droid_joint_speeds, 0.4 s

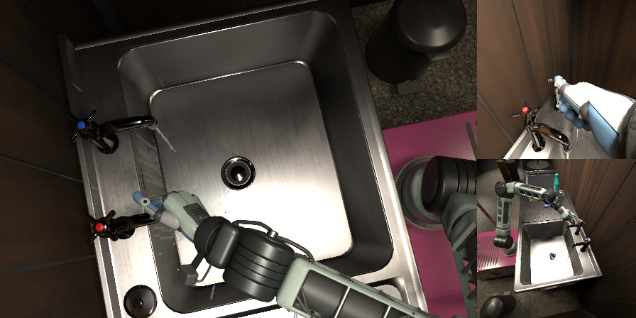R joints 110 -41 75 98 33 38 66, 897 -125 1120, 71 6 -70, 10 -100 2, 0, tips 48 83 66, 18 39 66, 4 37 67, -10 33 62, -23 35 57. Camera 763 -84 1959, -3 -13 -99, -98 21 0

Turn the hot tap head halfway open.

[-0.19, -0.03, -0.28, 0.02, -0.07, 0.18, 0.08, 1.00, 0.007, -0.003, 0.002, 0.001, 0.031, 0.018, 0.000, 0.041, 0.024, -0.001, 0.034, 0.023, -0.003, 0.024, 0.015]
